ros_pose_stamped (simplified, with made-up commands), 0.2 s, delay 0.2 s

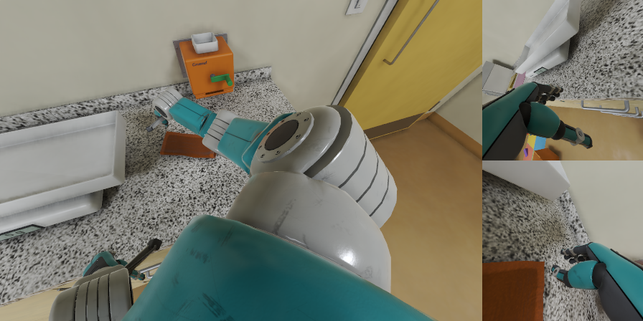R 458 -327 59, 8 -3 -100, 94 -34 9, 24, tips 12 31 80, 14 65 83, 3 65 83, -8 65 80, -18 63 70. L 254 19 100, 0 0 -100, -100 0 0, 63, tips 10 8 81, 14 -69 82, 3 -70 83, -8 -70 80, -19 -69 68. Camera 56 -65 477, 24 -49 -84, -90 -44 0
right_pose: {position: {x: 0.4579, y: -0.3270, z: 0.0594}, orientation: {x: 0.818, y: 0.574, z: 0.024, w: 0.036}}
right_gripper: {position: 0.0243}
right_thumb: {thumb_x: 0.0120, thumb_y: 0.0310, thumb_z: 0.0802}
right_index: {index_x: 0.0139, index_y: 0.0654, index_z: 0.0834}
right_middle: {middle_x: 0.0028, middle_y: 0.0649, middle_z: 0.0832}
right_ring: {ring_x: -0.0082, ring_y: 0.0650, ring_z: 0.0801}
right_little: {little_x: -0.0183, little_y: 0.0633, little_z: 0.0703}
left_pose: {position: {x: 0.2543, y: 0.0187, z: 0.1004}, orientation: {x: 0.707, y: -0.707, z: -0.002, w: 0.000}}
left_gripper: {position: 0.0634}
left_thumb: {thumb_x: 0.0099, thumb_y: 0.0076, thumb_z: 0.0813}
left_index: {index_x: 0.0139, index_y: -0.0694, index_z: 0.0821}
left_middle: {middle_x: 0.0027, middle_y: -0.0697, middle_z: 0.0827}
left_ring: {ring_x: -0.0083, ring_y: -0.0703, ring_z: 0.0802}
left_little: {little_x: -0.0186, little_y: -0.0686, little_z: 0.0676}

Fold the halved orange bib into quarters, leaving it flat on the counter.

right_pose: {position: {x: 0.4047, y: -0.3433, z: 0.0674}, orientation: {x: 0.731, y: 0.682, z: 0.016, w: 0.021}}
right_gripper: {position: 0.0440}
right_thumb: {thumb_x: 0.0094, thumb_y: 0.0034, thumb_z: 0.0825}
right_index: {index_x: 0.0140, index_y: 0.0582, index_z: 0.0828}
right_middle: {middle_x: 0.0028, middle_y: 0.0577, middle_z: 0.0831}
right_ring: {ring_x: -0.0082, ring_y: 0.0587, ring_z: 0.0800}
right_little: {little_x: -0.0185, little_y: 0.0593, little_z: 0.0715}
left_pose: {position: {x: 0.2541, y: 0.0183, z: 0.1005}, orientation: {x: 0.707, y: -0.707, z: -0.001, w: 0.000}}
